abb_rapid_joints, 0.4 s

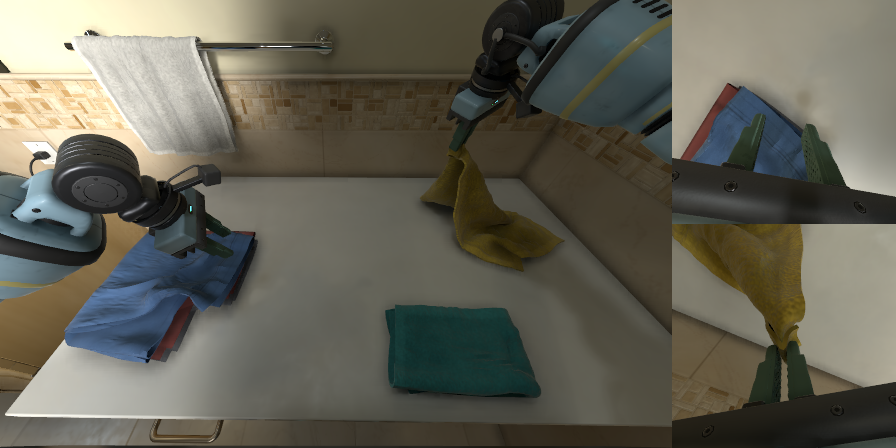R joints 132 30 -85 60 -97 93 -6, 693 -274 1025, 26 -5 -96, -56 80 -19, 8. L joints 87 52 -44 122 75 -94 -13, 494 220 919, 28 -26 -92, -92 -34 -18, 39. Torso joints 355. Base. Head 0 46. Camera 212 0 1258, 70 0 -72, 0 -100 0
T_ROB_R: MoveAbsJ [132.1,30.0,-85.0,60.4,-96.7,92.6,-6.2], vmax, fine, tool0;
T_ROB_R: g_MoveTo 8.3;
T_ROB_L: MoveAbsJ [87.4,51.7,-44.2,121.7,75.2,-94.1,-13.5], vmax, fine, tool0;
T_ROB_L: g_MoveTo 39.3;
Set_torso [355.4];
Set_base [0.0,0.0,0.0];
Set_head [0.1,45.7];

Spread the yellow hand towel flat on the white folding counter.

T_ROB_R: MoveAbsJ [133.2,28.6,-85.0,63.0,-96.0,95.1,-7.5], vmax, fine, tool0;
T_ROB_R: g_MoveTo 4.8;
Set_base [-0.1,0.0,0.0];
